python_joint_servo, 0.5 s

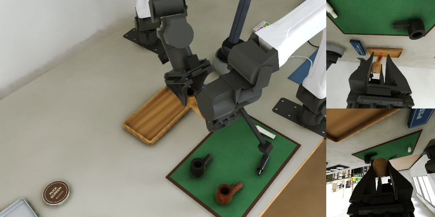R joints 53 6 106 32 77 -17, 283 42 111, 16 60 -79, -97 26 0, 36. L joints 21 1 108 67 56 -85, 311 143 106, -14 -54 -83, 96 -28 2, 35. Camera 782 394 772, -49 -44 -75, -63 78 -4
right.servo_j([0.931, 0.105, 1.847, 0.557, 1.344, -0.305])
right.gripper.move(0.036)
left.servo_j([0.359, 0.018, 1.885, 1.164, 0.981, -1.478])
left.gripper.move(0.035)

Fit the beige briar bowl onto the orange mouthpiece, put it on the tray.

right.servo_j([0.931, 0.105, 1.847, 0.559, 1.346, -0.303])
right.gripper.move(0.032)
left.servo_j([0.296, 0.018, 1.878, 1.211, 0.981, -1.544])
